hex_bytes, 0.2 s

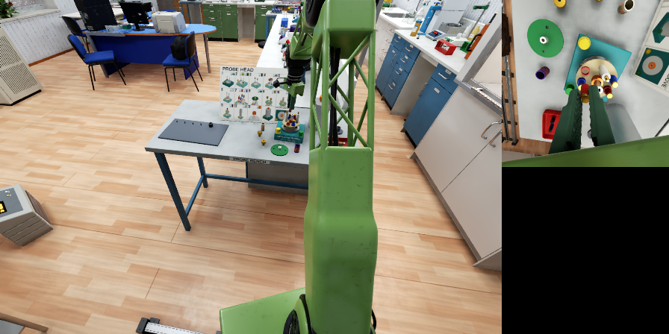R 192 507 944, 1 100 0, -33 0 95, 12. Base. Camera 679, 0 69 73, 100 0 0

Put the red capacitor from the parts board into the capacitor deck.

80E8028E1800800800EA1800800800
